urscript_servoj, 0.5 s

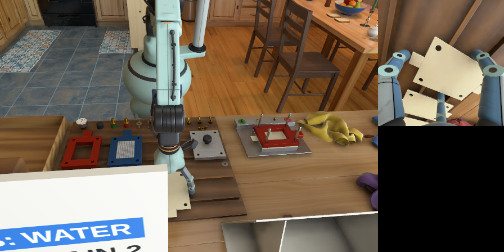R joints 16 48 82 4 43 -3, 545 -158 27, 0 1 -100, 96 -26 -1, 132, tips 0 -75 148, 64 37 148, -64 37 148. Torso joints 279. Base. Camera 1040 -329 681, -70 32 -63, 38 92 5
servoj([0.2736, 0.8369, 1.4270, 0.0628, 0.7551, -0.0510])
rq_move(17)
set_thumb([0.000, -0.075, 0.148])
set_index([0.064, 0.037, 0.148])
set_middle([-0.064, 0.037, 0.148])
set_torso([0.279])
set_base([0.000, 0.000, 0.0000])

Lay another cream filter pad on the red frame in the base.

rq_move(34)
set_thumb([0.000, -0.070, 0.148])
set_index([0.058, 0.033, 0.148])
set_middle([-0.058, 0.034, 0.148])
